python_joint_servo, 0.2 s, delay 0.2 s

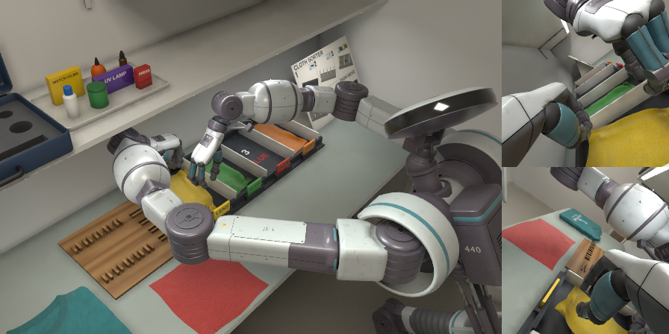R joints 121 14 -81 81 103 -64 -28, 745 208 134, -1 0 -100, -3 100 0, 25, tips 22 35 153, 30 80 155, 6 80 154. L joints 121 40 -86 58 138 -71 -79, 908 215 111, 6 -28 -96, -4 96 -28, 0, tips 20 -53 151, 30 -65 154, 6 -61 153. Torso joints 315. Base. Camera -143 965 1131, 53 -57 -63, -72 -69 2
right.servo_j([2.120, 0.249, -1.415, 1.420, 1.792, -1.124, -0.489])
right.gripper.move(0.025)
right.move_thumb(0.022, 0.035, 0.153)
right.move_index(0.030, 0.080, 0.155)
right.move_middle(0.006, 0.080, 0.154)
left.servo_j([2.104, 0.700, -1.498, 1.018, 2.405, -1.247, -1.384])
left.gripper.move(0.000)
left.move_thumb(0.020, -0.053, 0.151)
left.move_index(0.030, -0.065, 0.154)
left.move_middle(0.006, -0.061, 0.153)
torso.move(0.315)
base.move(0.000, 0.000, 0.000)

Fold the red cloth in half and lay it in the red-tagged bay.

right.servo_j([2.121, 0.249, -1.415, 1.421, 1.792, -1.125, -0.488])
right.move_index(0.030, 0.081, 0.155)
right.move_middle(0.006, 0.081, 0.154)
left.servo_j([2.147, 0.729, -1.510, 1.059, 2.383, -1.267, -1.342])
left.move_thumb(0.020, -0.049, 0.151)
left.move_index(0.031, -0.067, 0.154)
left.move_middle(0.005, -0.064, 0.154)
